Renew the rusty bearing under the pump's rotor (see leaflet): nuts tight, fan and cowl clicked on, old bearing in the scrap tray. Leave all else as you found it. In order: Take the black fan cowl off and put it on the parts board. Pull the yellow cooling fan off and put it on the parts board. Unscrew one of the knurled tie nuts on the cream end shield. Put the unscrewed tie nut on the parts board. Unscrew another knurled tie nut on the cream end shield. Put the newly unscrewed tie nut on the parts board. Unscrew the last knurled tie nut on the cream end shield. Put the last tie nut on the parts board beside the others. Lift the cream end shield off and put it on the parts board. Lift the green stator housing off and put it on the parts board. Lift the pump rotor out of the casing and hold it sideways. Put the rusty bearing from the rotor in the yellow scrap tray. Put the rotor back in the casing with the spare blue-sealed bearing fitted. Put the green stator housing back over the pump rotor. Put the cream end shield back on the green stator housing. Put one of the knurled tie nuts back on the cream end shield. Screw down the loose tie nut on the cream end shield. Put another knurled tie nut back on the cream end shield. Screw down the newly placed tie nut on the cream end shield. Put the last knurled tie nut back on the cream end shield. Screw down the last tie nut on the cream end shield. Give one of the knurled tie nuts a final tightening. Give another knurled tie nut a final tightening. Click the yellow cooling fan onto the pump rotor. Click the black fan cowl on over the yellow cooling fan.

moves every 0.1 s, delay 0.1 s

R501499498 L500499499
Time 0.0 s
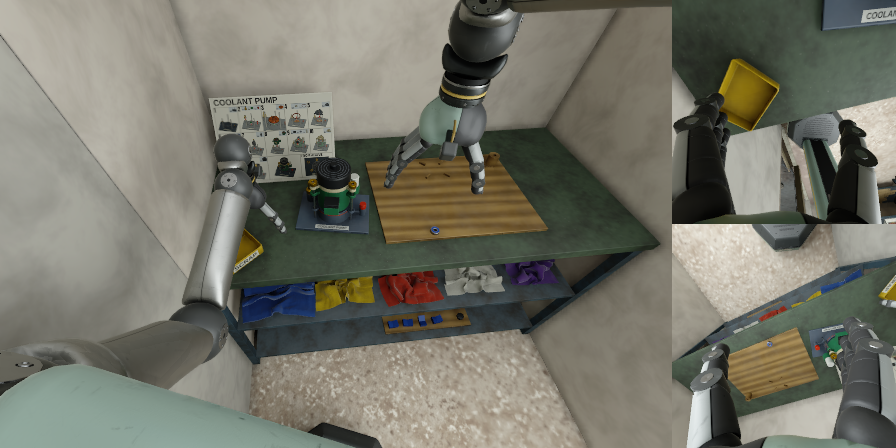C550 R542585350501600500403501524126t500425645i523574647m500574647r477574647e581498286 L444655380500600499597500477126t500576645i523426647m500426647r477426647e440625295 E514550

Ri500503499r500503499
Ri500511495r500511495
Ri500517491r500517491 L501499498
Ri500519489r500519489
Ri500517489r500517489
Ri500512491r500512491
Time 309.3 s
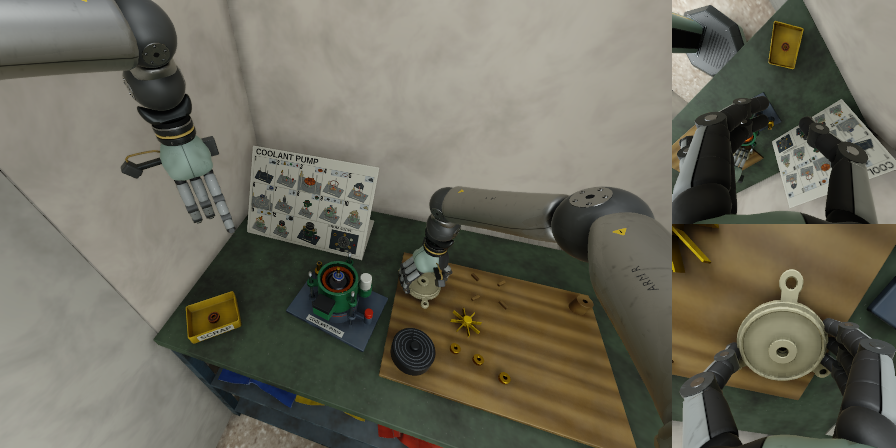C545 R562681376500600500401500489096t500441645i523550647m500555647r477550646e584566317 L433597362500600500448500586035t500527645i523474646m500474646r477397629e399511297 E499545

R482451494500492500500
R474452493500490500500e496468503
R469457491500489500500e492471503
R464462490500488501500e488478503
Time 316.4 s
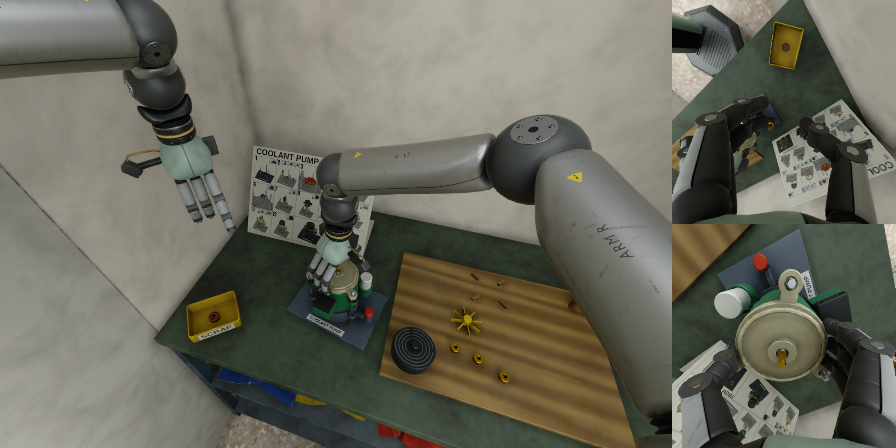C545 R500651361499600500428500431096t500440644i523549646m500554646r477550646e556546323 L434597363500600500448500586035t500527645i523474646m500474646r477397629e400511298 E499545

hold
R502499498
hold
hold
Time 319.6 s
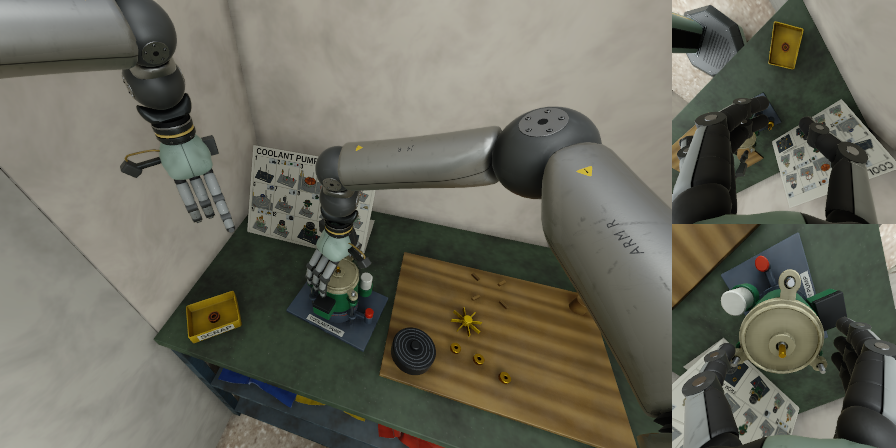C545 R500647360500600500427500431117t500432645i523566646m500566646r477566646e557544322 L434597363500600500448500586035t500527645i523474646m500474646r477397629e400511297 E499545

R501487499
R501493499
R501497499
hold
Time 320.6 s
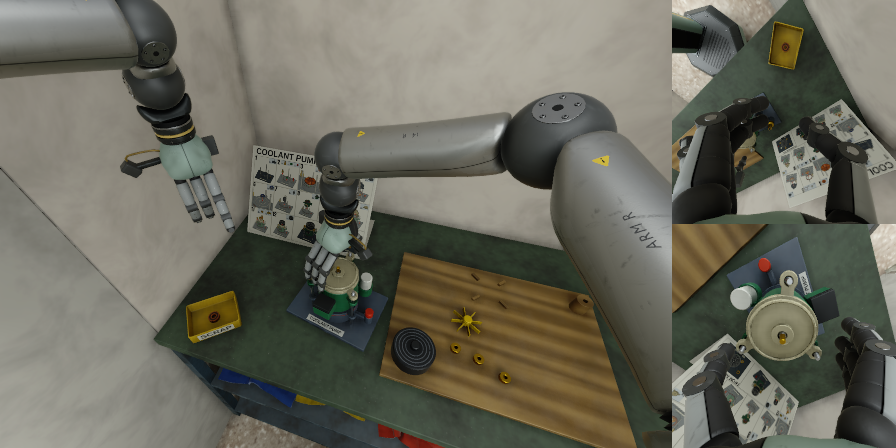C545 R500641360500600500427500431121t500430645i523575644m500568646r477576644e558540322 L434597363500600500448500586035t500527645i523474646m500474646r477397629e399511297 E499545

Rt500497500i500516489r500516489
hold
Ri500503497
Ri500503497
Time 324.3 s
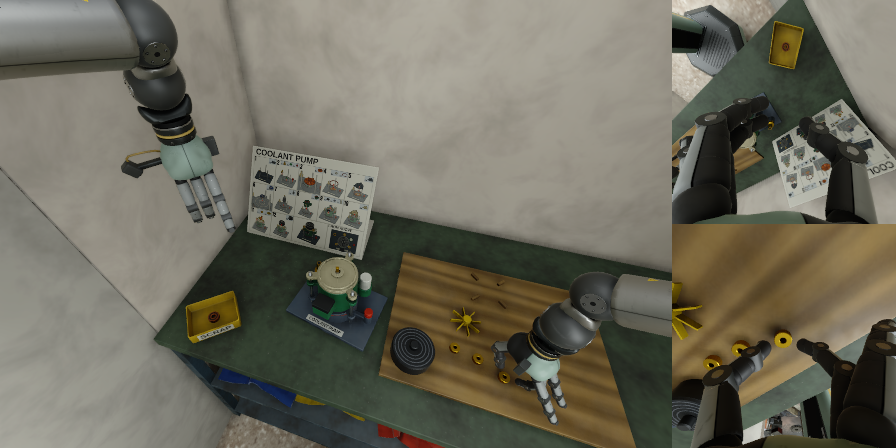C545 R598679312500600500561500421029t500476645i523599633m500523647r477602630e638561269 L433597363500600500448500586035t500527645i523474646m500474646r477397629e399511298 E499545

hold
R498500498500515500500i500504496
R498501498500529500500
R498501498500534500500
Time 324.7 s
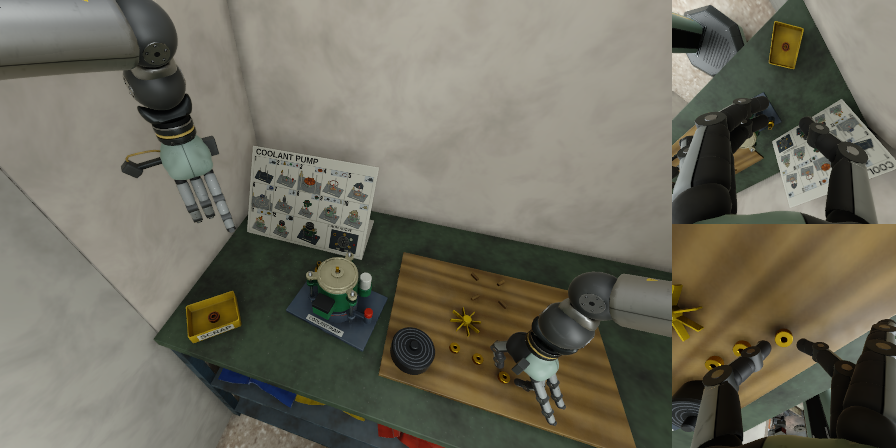C545 R598680312500600500554500416029t500476645i523598633m500523647r477602630e638561269 L433597363500600500448500586035t500527645i523474646m500474646r477397629e399511298 E499545

R498500498501532500500
R499500499501521500500i500504496
hold
R499499499
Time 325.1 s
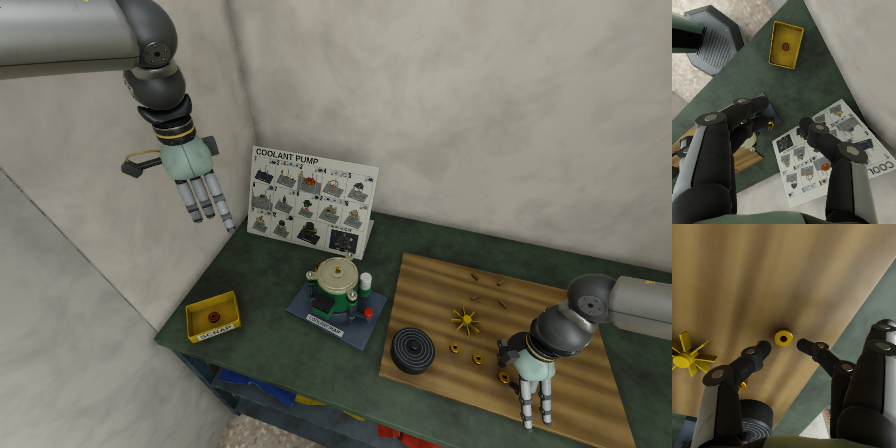C545 R597680311500600500514500401029t500476645i523598633m500523647r477602630e638562268 L433597363500600500448500586035t500527645i523474646m500474646r477397629e399511298 E499545

hold
R499500499i500504496
R499504499i500506494
R499509499
R500511499500500501500
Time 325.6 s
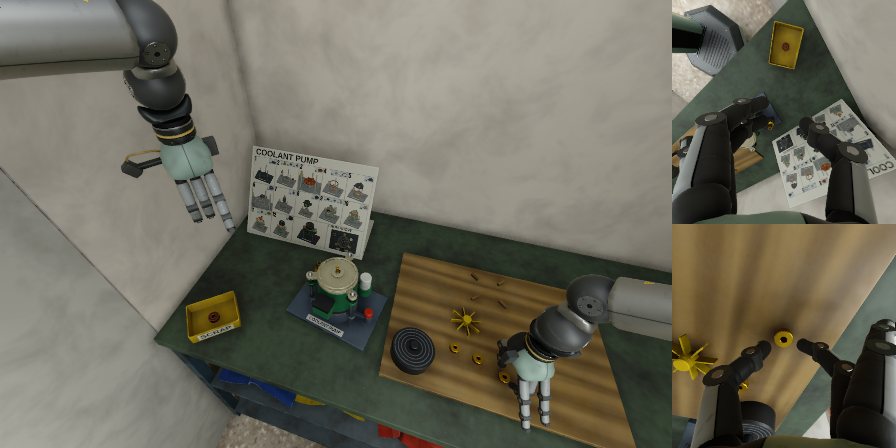C545 R597681311500600500513500401029t500476645i523598633m500523647r477602630e638563269 L433597363500600500448500586035t500527645i523474646m500474646r477397629e399511298 E499545

R500510499i500504496
R499505498500500500500
hold
hold
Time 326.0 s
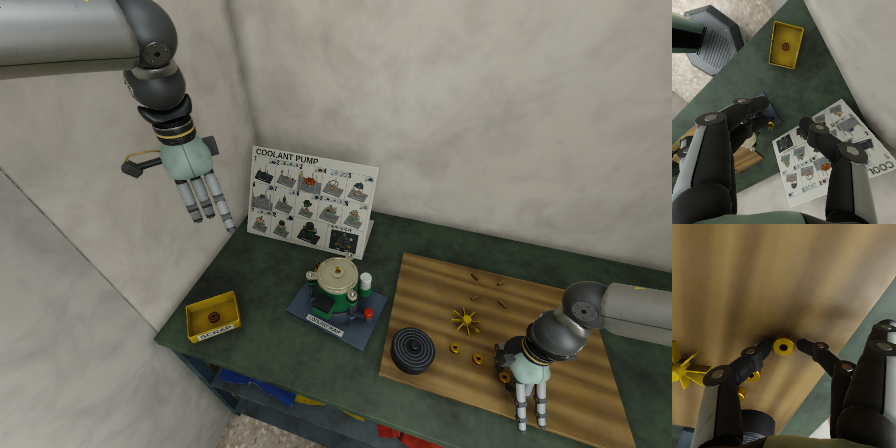C545 R597685311499600500513500401029t500476645i523599633m500523647r477602630e637564270 L433597363500600500448500586035t500527645i523474646m500474646r477397629e399511298 E499545

hold
Rt500503500i500504496m500498500
Rt500506500m500495500
hold
Rt500505500m500495500
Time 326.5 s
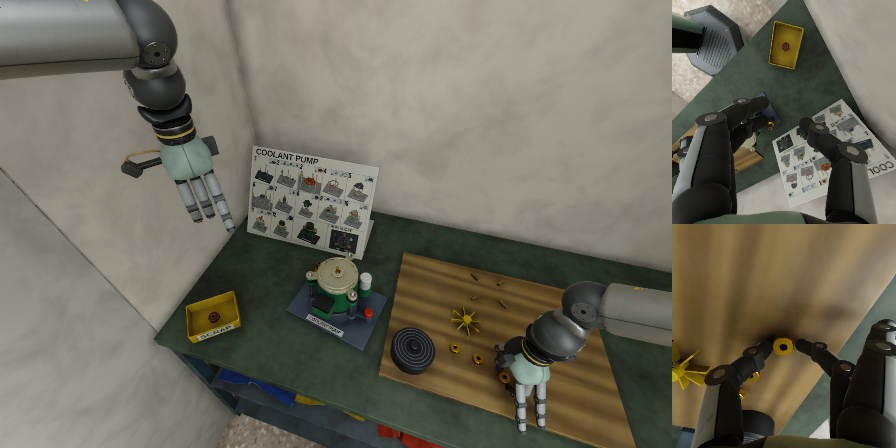C545 R597685311500600500513500401024t500479645i523598633m500520647r477602630e637564270 L433597363500600500448500586035t500527645i523474646m500474646r477397629e399511298 E499545

Rt500503499m500496499
Rt500506497i500501499m500491496r500498502
Rt500508497i500498502m500487495r500494505
Rt500508497i500495504r500492507
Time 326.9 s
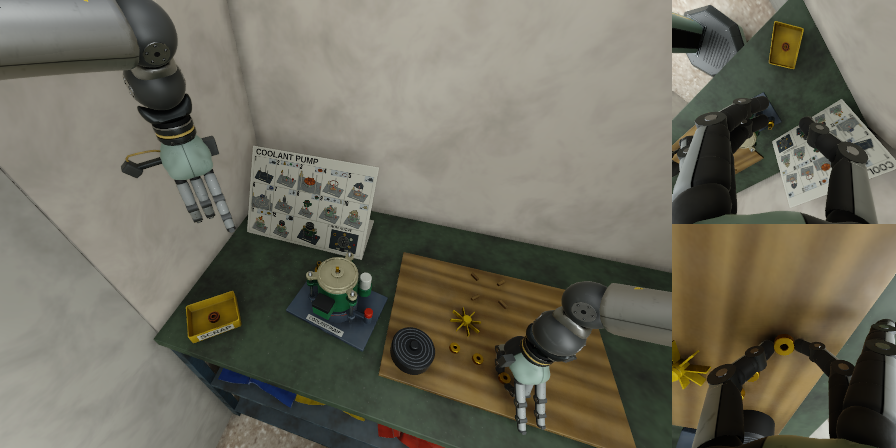C545 R597685311500600500513500401020t500480645i523597634m500519646r477601631e637564270 L433597363500600500448500586035t500527645i523474646m500474646r477397629e399511298 E499545

Rt500509497i500495504m500487495r500492506
Ri500495504m500486495r500493505
Ri500496503r500495503
R499493500t500509497i500497502r500499501
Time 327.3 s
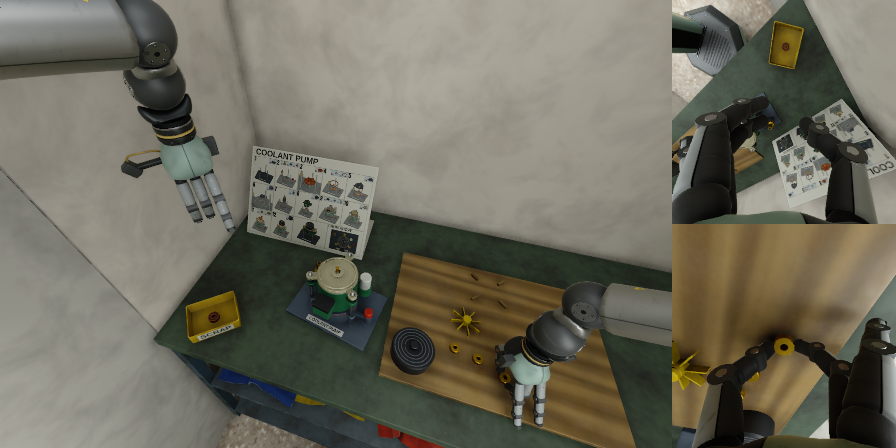C545 R597685311500600500513500401020t500481645i523592638m500518646r477589640e637564270 L433597363500600500448500586035t500527645i523474646m500474646r477397629e399511298 E499545

R497487500500499500500t500510497
R489480504500495500500e498492507
R478475508500490500500i500498501
R466472513500484500500
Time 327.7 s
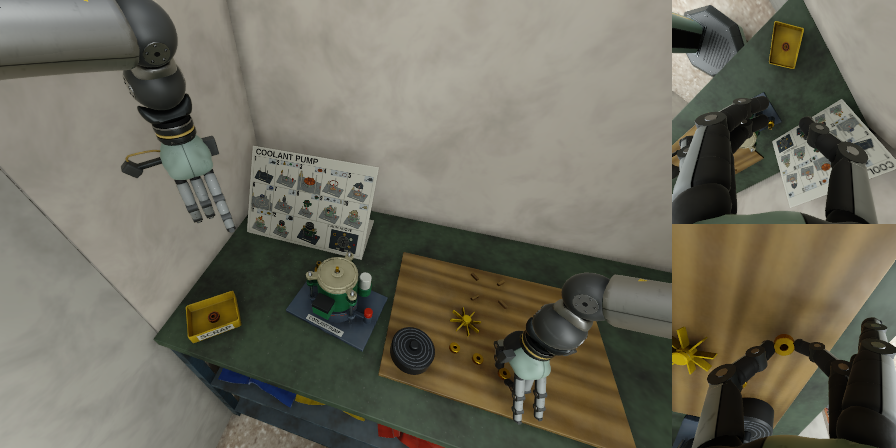C545 R594679313500600500519500402019t500481645i523589640m500518646r477588641e637562270 L433597363500600500448500586035t500527645i523474646m500474646r477397629e399511298 E499545

R458473515500479500500
R454474518500473500500i500497502
R453475518500469500500
R453476517500467500500e473489540
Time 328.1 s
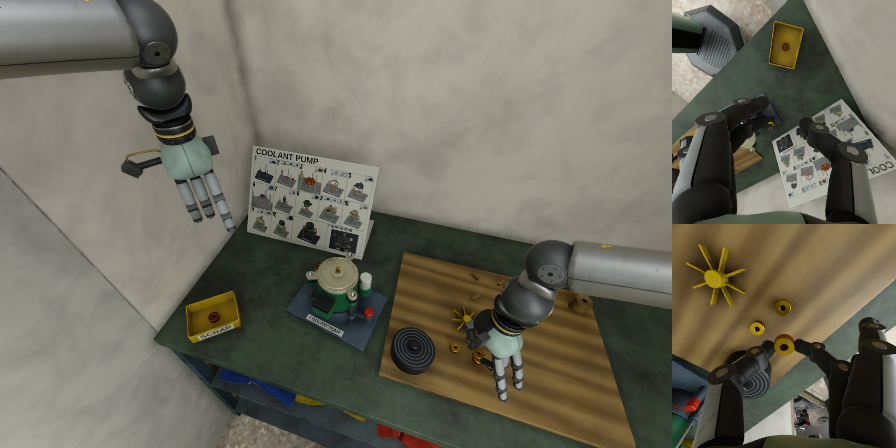C545 R577668320500600500551500414019t500481645i523587641m500518646r477588640e632560282 L433597363500600500448500586035t500527645i523474646m500474646r477397629e399511298 E499545

R453476517500464500500
R453477517500462500500
R453478518500462501500i500501499
R453478518500462501500
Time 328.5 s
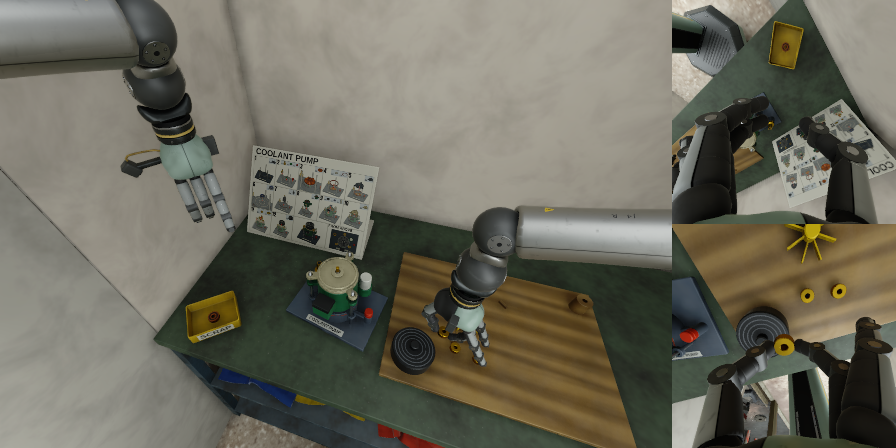C545 R557658327500600500589500454019t500481645i523585642m500518646r477588640e619555298 L434597363500600500448500586035t500527645i523474646m500474646r477397629e399511297 E499545

R453478518500462500500
R452479517500463500500i500498501e456483529
R452479517500465501500
R453479517501469501500
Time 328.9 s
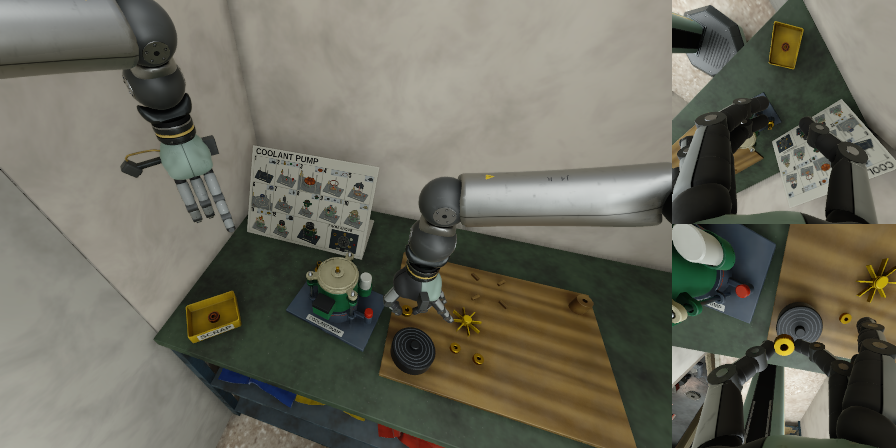C545 R536649335500600499600500509019t500481645i523585642m500518646r477588640e602549311 L434597363500600500448500586035t500527645i523474646m500474646r477397629e399511297 E499545

R454480517501472500500i500497501
R457481516500478500500e453477514
R460483514500483501500e455477510
R470486511501488501500i500497501
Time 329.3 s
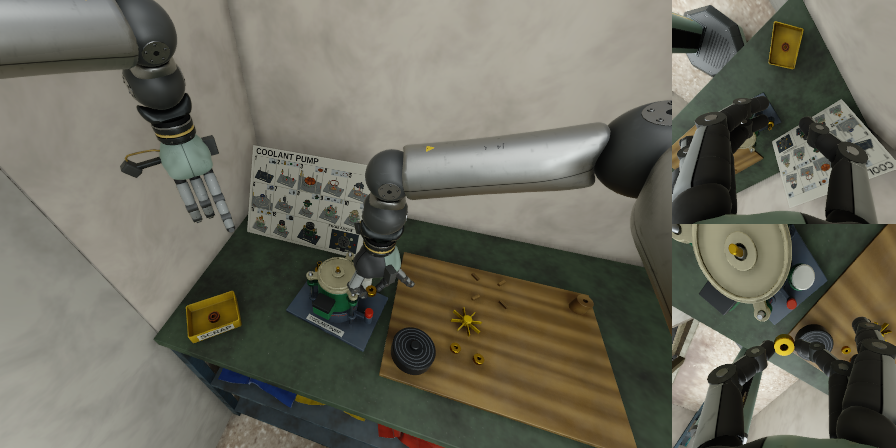C545 R517640343500600499589500546019t500481645i523581644m500518646r477588640e582541318 L434597363500600500448500586035t500527645i523474646m500474646r477397629e399511297 E499545

R482491506501493500500
R492495502
hold
hold
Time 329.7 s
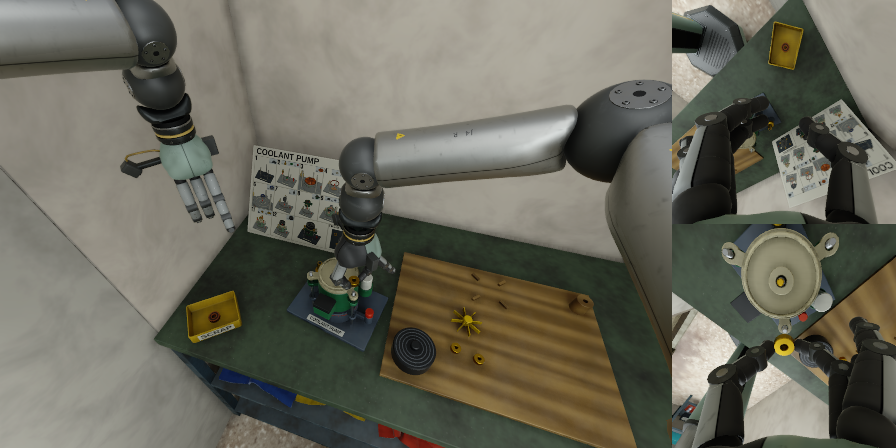C545 R510637346500600500584500553019t500481645i523579644m500518646r477588640e573537320 L434597363500600500448500586035t500527645i523474646m500474646r477397629e400511297 E499545

hold
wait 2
R501500499
R502500499
hold
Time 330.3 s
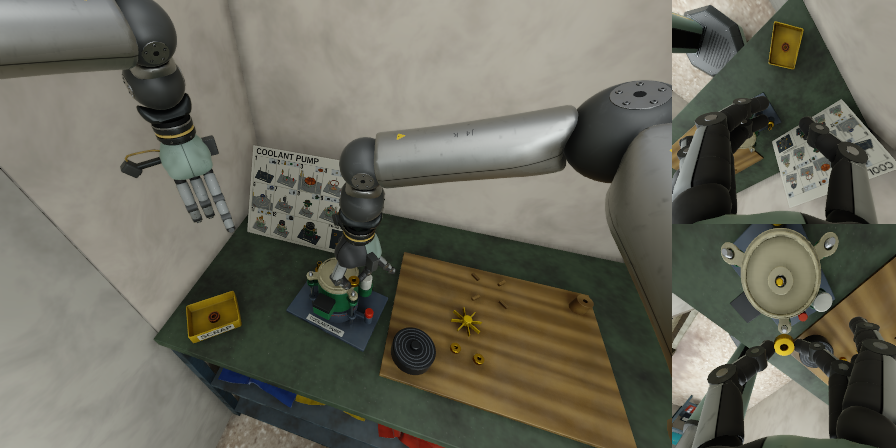C545 R510638346500600500585500553019t500481645i523579644m500518646r477588640e573537320 L434597363500600500448500586035t500527645i523474646m500474646r477397629e399511297 E499545

hold
hold
R501505498
R501512497
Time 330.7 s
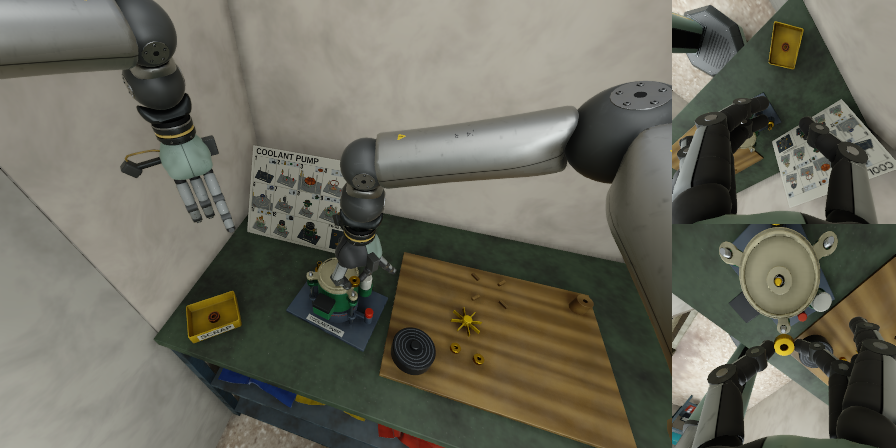C545 R510638346500600500585500553019t500481645i523579644m500518646r477588640e573537320 L434597363500600500448500586035t500527645i523474646m500474646r477397629e399511297 E499545

R500514497
R500511498
R501506499
hold
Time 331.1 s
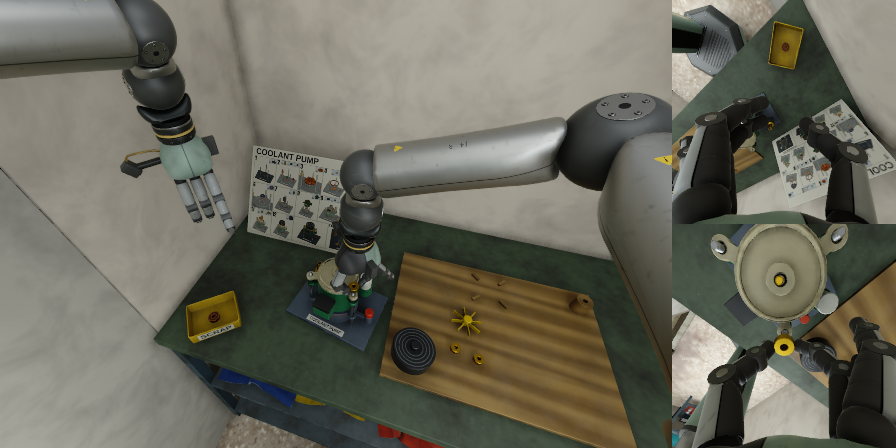C545 R510643345500600500585500553019t500481645i523579644m500518646r477588640e572540321 L434597363500600500448500586035t500527645i523474646m500474646r477397629e399511297 E499545

hold
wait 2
R501500499
R501501499
R501502499
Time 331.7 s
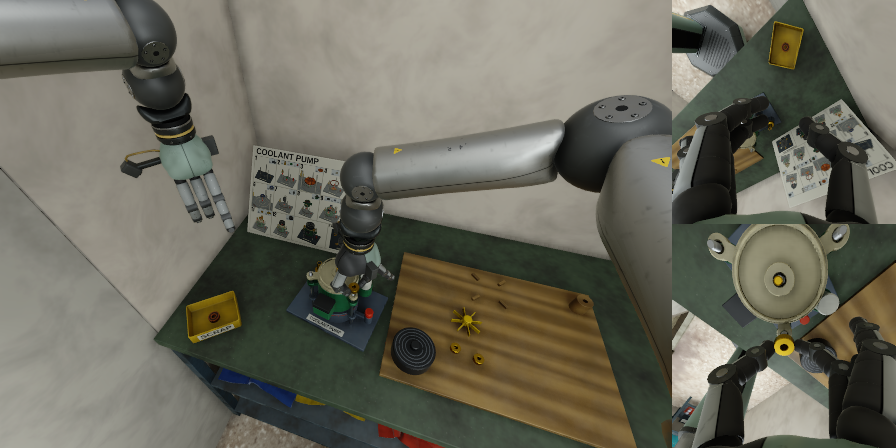C545 R510644345500600500585500553019t500481645i523579644m500518646r477588640e572541321 L434597363500600500448500586035t500527645i523474646m500474646r477397629e399511297 E499545

R501503499
R501503498
R500503498
R500503498
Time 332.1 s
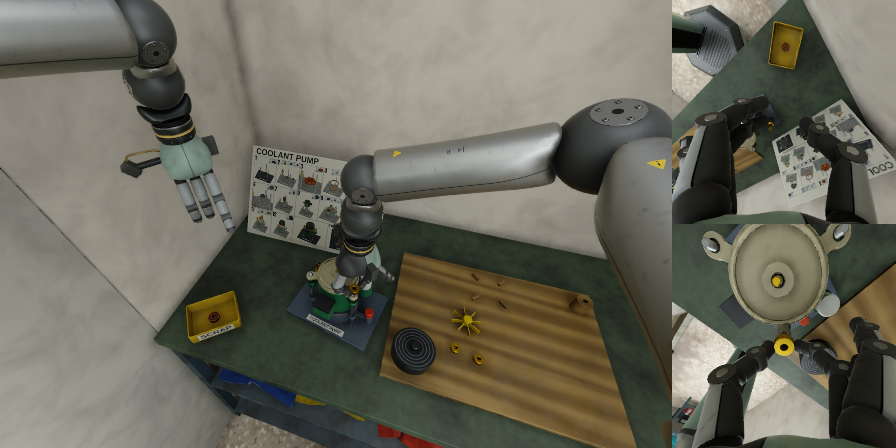C545 R510645345500600500585500553019t500481645i523579644m500518646r477588640e572542321 L434597363500600500448500586035t500527645i523474646m500474646r477397629e399511297 E499545

R501503499
R501503499
R501503499
R501499499
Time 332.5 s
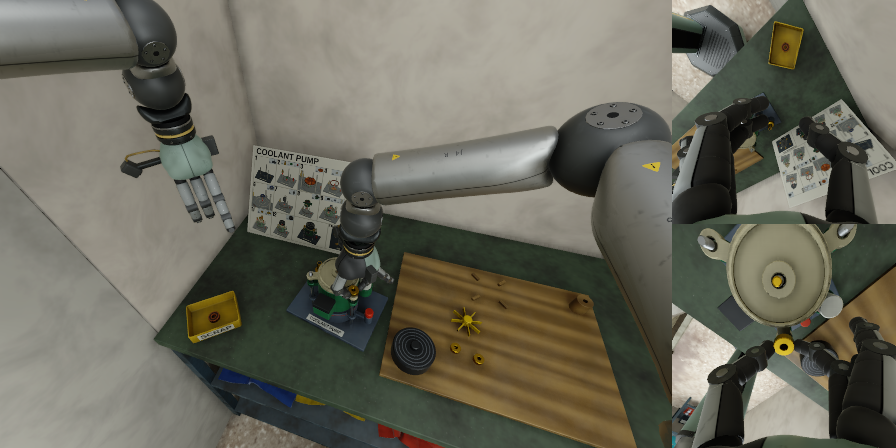C545 R510647345500600500585500553019t500481645i523579644m500518646r477588640e572543321 L434597363500600500448500586035t500527645i523474646m500474646r477397629e399511297 E499545

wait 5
Rt500509497i500499501m500487496
Rt500504499i500499500m500494499
Rt500499500i500500499m500500501r500501500
Ri500501500m500501500
Rt500499500i500501500
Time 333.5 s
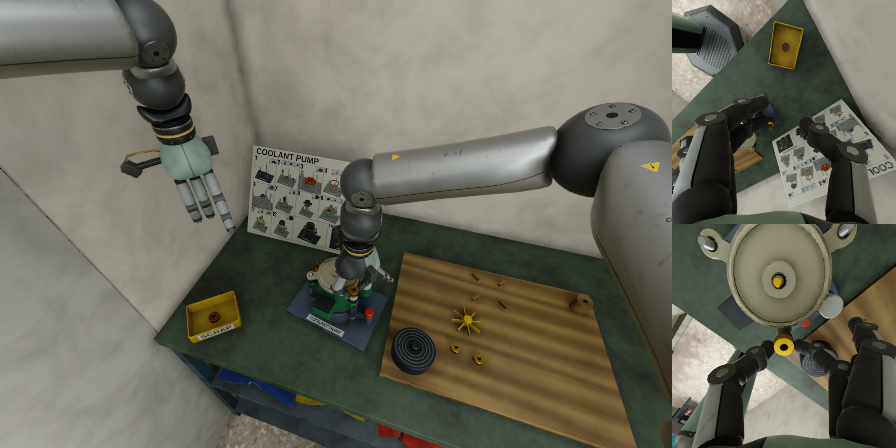C545 R510647345500600500585500553021t500480645i523578645m500519647r477589640e572543321 L434597363500600500448500586035t500527645i523474646m500474646r477397629e399511297 E499545

Rt500499500m500501499
Rt500498500m500502500r500499501
Rm500502500r500498502
Rm500501500r500499501
Ri500507497r500504497
Ri500514492r500508494
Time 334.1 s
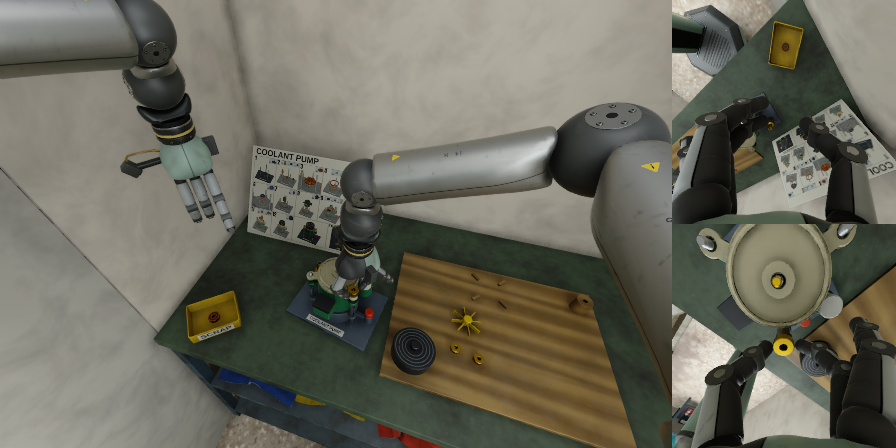C545 R510647345500600500585500553026t500478645i523579645m500521646r477588641e572543321 L434597363500600500448500586035t500527645i523474646m500474646r477397629e399511297 E499545

R501498498i500518489r500506496
Ri500515489r500511491
R500494499i500510492
R500488500i500505496r500508493
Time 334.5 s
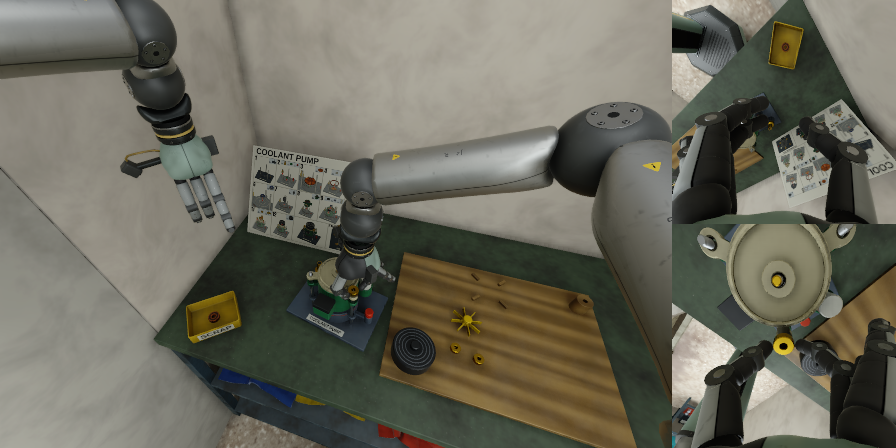C545 R510647345500600500585500553026t500477645i523597634m500521646r477594637e572542321 L434597363500600500448500586035t500527645i523474646m500474646r477397629e399511297 E499545

R500489500i500507494r500505496
R501495499
Ri500504497
hold
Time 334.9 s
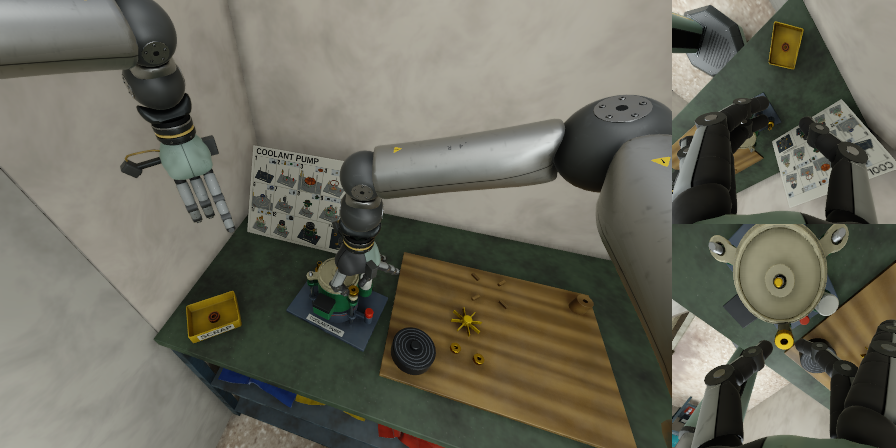C545 R510643346500600500585500553026t500477645i523602630m500521646r477602629e572540321 L434597363500600500448500586035t500527645i523474646m500474646r477397629e399511297 E499545

Rt500502499
Rt500505499m500496500
Rt500505500
R501502499m500496500
R501507499500501500500t500502499i500499501m500497499
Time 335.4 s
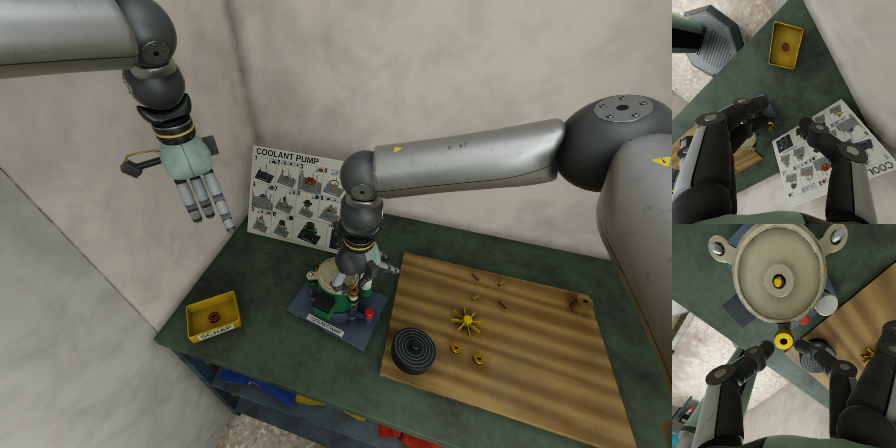C545 R510643346500600500585500553021t500480645i523603629m500519646r477602630e572540321 L434597363500600500448500586035t500527645i523474646m500474646r477397629e399511297 E499545

R501507498499516500500t500501500i500499500m500500501
R501503498499537500500t500501500m500499500
R501502498500550500500t500504499i500499501m500493498r500499501
R501502499500554500500t500505499i500498502m500490497r500497503e499504500
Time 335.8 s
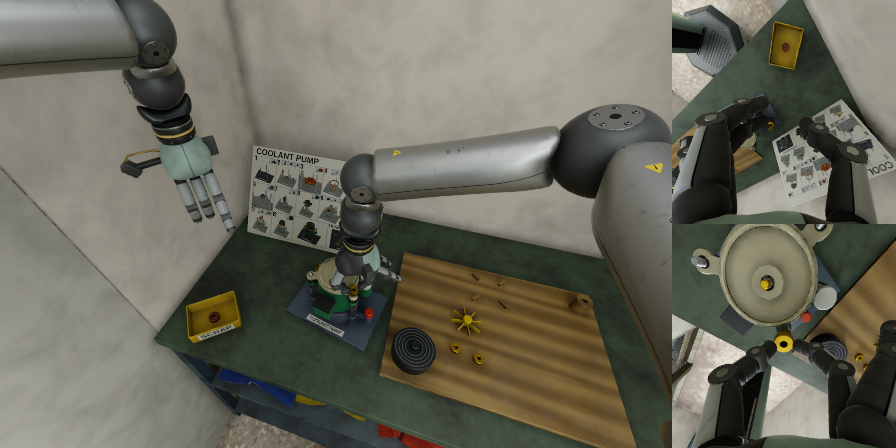C545 R510645346500600499595500530018t500482644i523601630m500518647r477602630e573544321 L434597363500600500448500586035t500527645i523474646m500474646r477397629e399511297 E499545

R501502499499554499500i500497503m500491497r500495504
R501501499499553499500i500494505r500495504e497502501
R502502499499554499500i500494505e498502501
R502502499500554499500i500494505m500494498r500495503e498501501
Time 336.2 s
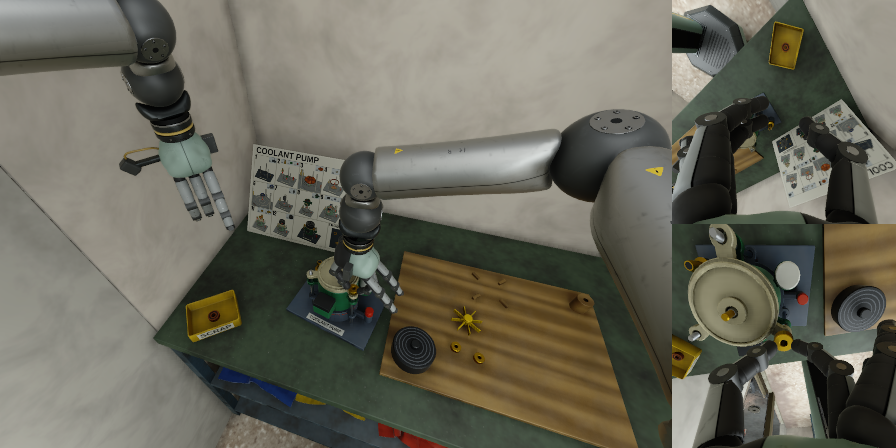C545 R509644346500600500588500452015t500483644i523599632m500516646r477598633e573545321 L434596363500600500448500586035t500527645i523474646m500474646r477397629e400511297 E499545

R502502499500554499500i500494504r500495504e499502501
R502502498499553500500r500494504e499502500
R502502498499553500500i500497502r500495504e498501500
R503502498499554499500i500496502r500497502
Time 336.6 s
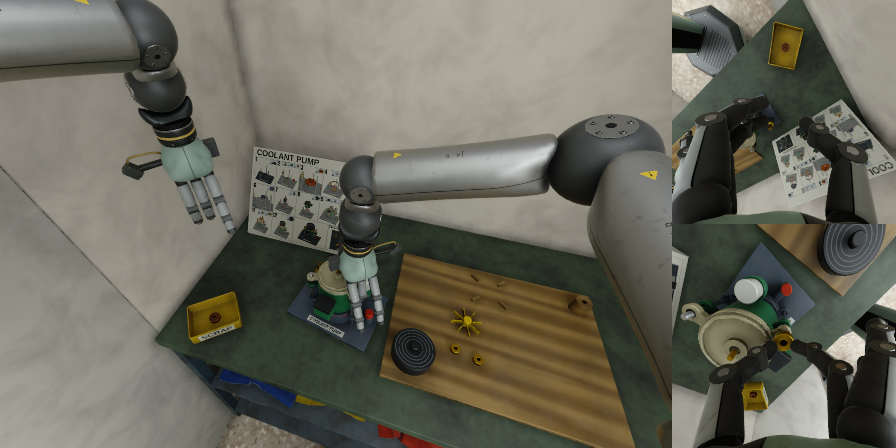C545 R509645346499600500527500404014t500483644i523591638m500515646r477593637e573545321 L434598363500600500448500586035t500527645i523474646m500474646r477397629e400511297 E499545

R502502498499554499500i500496502r500497502e497502501
R502502497499554500500i500496502r500499500e498500500
R502502497499554500500r500499500e498499500
R502502497499554500500i500499501r500498501
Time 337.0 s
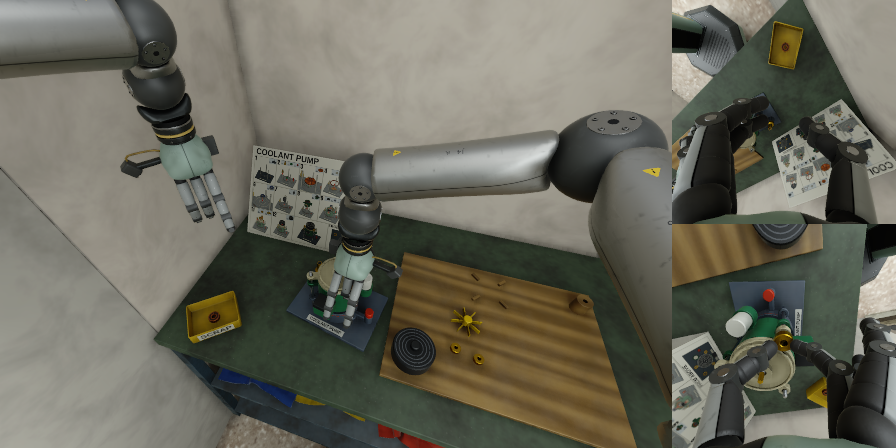C545 R509645346500600500450500414014t500483644i523587640m500515646r477589640e573544321 L434597363500600500448500586035t500527645i523474646m500474646r477397629e400511297 E499545

R501503497499554500500i500498501r500497502e497503501
R501503497498553500500r500497502e496501501
R501502497498553500500i500498501r500497502e498503501
R500502498499553500500i500498501r500497501e499502500
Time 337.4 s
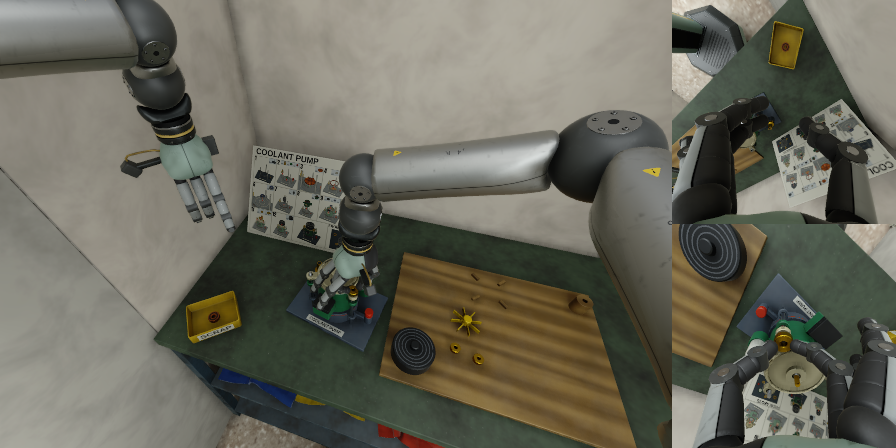C545 R509645346500600500403500476013t500484644i523585641m500514645r477586641e573545321 L434597363500600500448500586035t500527645i523474646m500474646r477397629e399511297 E499545

R500503498499553500500m500496499
R500502497499554500500e498502500
R501502498499554500500i500499501
R500502498499554500500e498502501
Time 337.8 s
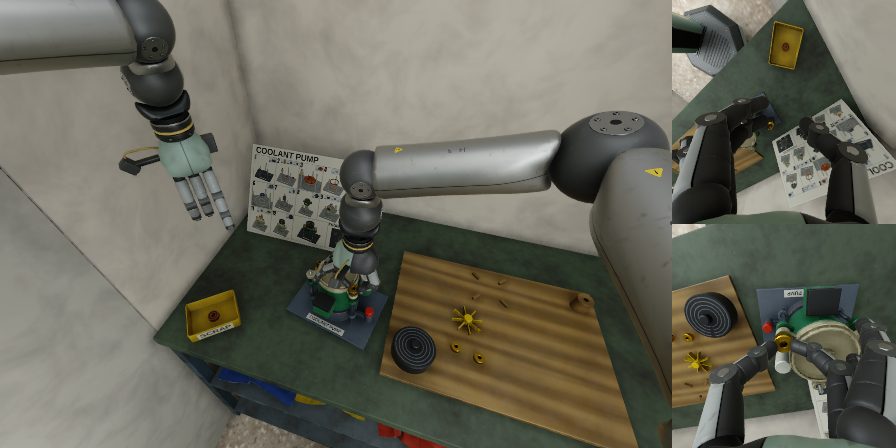C545 R509644346500600500415500553013t500484644i523584642m500515645r477583642e573544321 L434596363500600500448500586035t500527645i523474646m500474646r477397629e399510297 E499545

R500502498499553500500e499501501
R500502498500553500500
R501498498500538500500m500495499
R501493498i500501500m500496499r500501500
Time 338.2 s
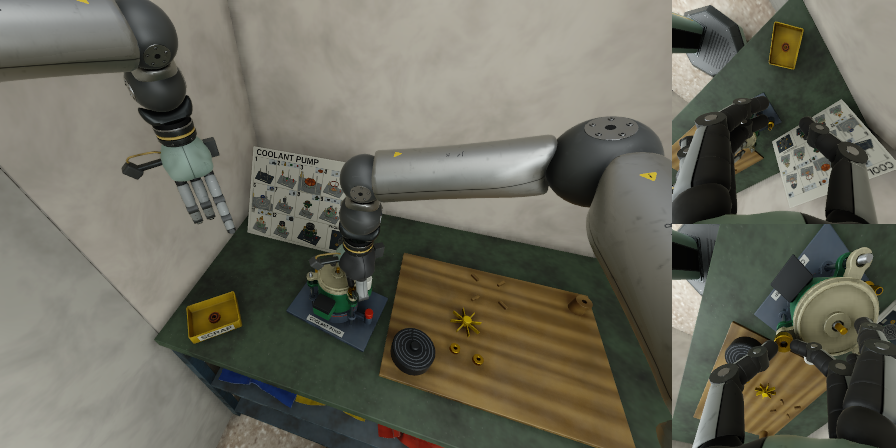C545 R509646346500600500478500598013t500484644i523583643m500515646r477583642e574547322 L434598363500600500448500586035t500527645i523474646m500474646r477397629e399511298 E499545

R501492499500504500500i500501499m500497499
Rt500497501i500510494m500503501r500510494
R500498498500500500500t500496501i500515490r500516489
R500499498i500516489r500516489
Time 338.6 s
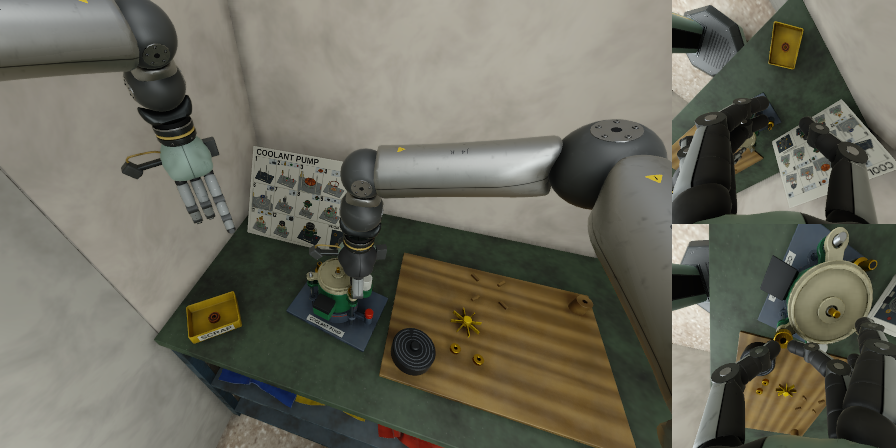C545 R510643346500600500493500600008t500486644i523585641m500512645r477586641e574547321 L434598363500600500448500586035t500527645i523474646m500474646r477397629e399511297 E499545

Ri500511491r500512491
hold
R501499499500498500500i500503497
R500500499500480500500
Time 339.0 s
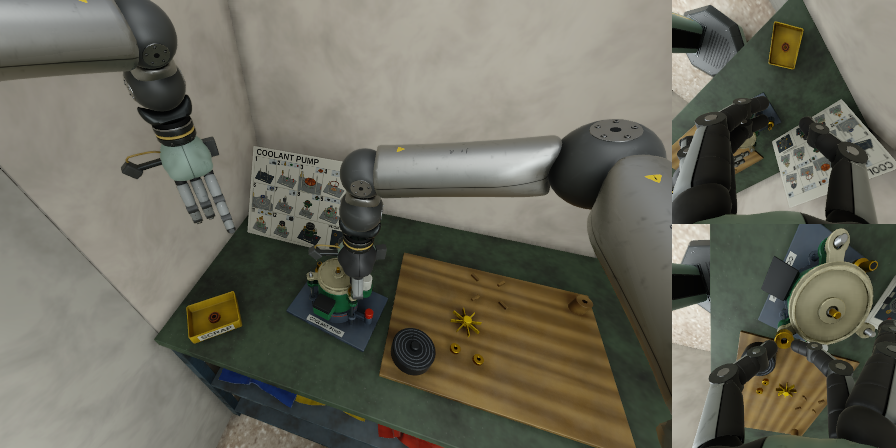C545 R509643346500600500492500600015t500483645i523601631m500516646r477603629e574547321 L434598363500600500448500586035t500527645i523474646m500474646r477397629e399511297 E499545

R500502498501458500500
R500501498501447500500e495488500
R500500498501446500500
R500499498500447501500
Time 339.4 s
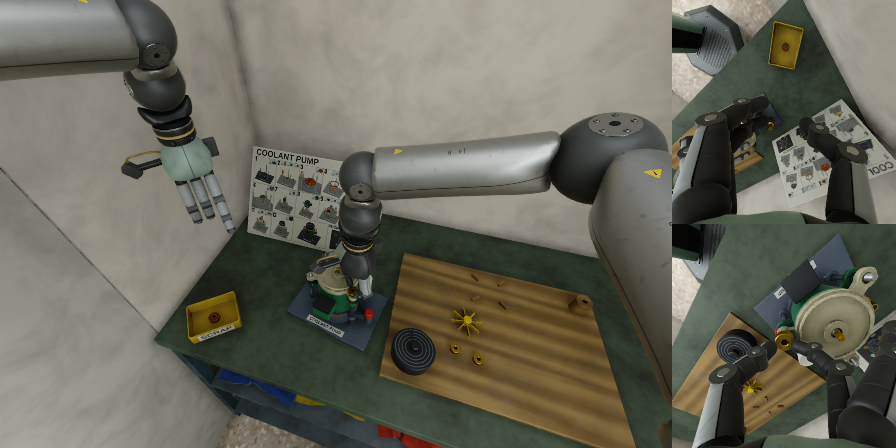C545 R509644345500600500444500583015t500483645i523602629m500516646r477603629e573544321 L434598363500600500448500586035t500527645i523474646m500474646r477397629e399511297 E499545

R500499498500445500500e492487500
R500499499501445500500
R500499499501446501500
R501500497500446501500e492487498
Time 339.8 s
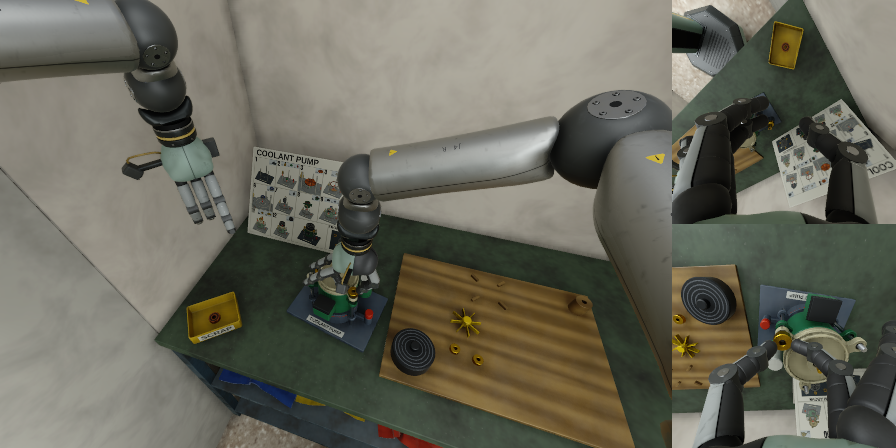C545 R509645346500600500401500516015t500483645i523602629m500516646r477603629e570539321 L434598363500600500448500586035t500527645i523474646m500474646r477397629e399511297 E499545

R501499498501446500500
R501499498501446500500
R500499498500446500500e489486498
R501500499500446500500
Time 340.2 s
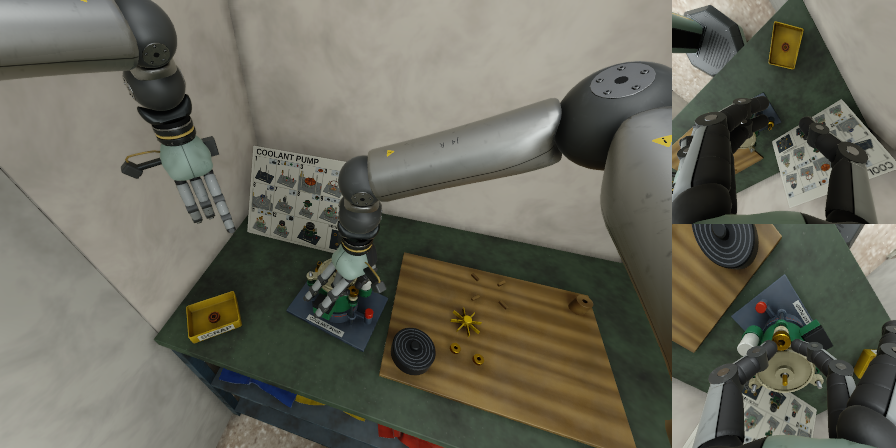C545 R509644345500600500421500438015t500483645i523602629m500516646r477603629e568532320 L434597363500600500448500586035t500527645i523474646m500474646r477397629e399511297 E499545

R501499499501446501500e496495499
R501499498501446501500
R502499499501446500500e499500500
R502499499501446500500e501504501
